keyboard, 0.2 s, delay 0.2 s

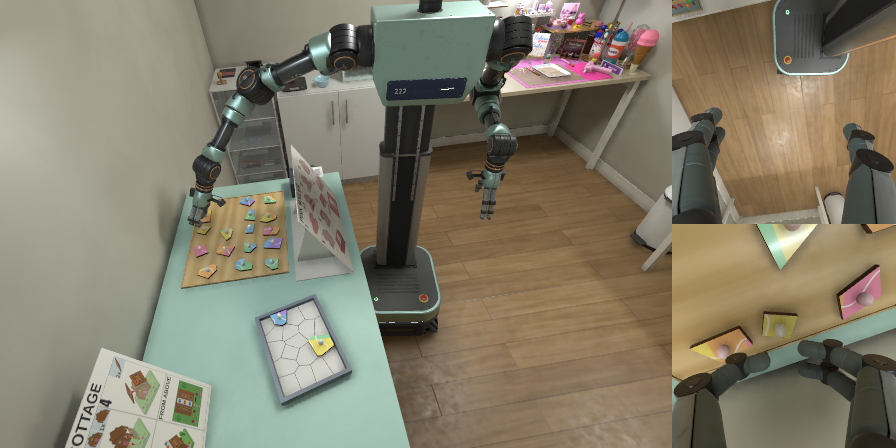R -562 874 957, -37 92 -14, -9 -18 -98, 26, tips 0 -22 130, 12 21 131, -12 20 130. L 486 846 973, -3 100 1, 9 0 100, 126, tips 0 75 145, 12 -74 147, -12 -74 147. Base. Camera 930, -4 69 72, 100 5 0

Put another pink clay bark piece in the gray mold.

R> x1
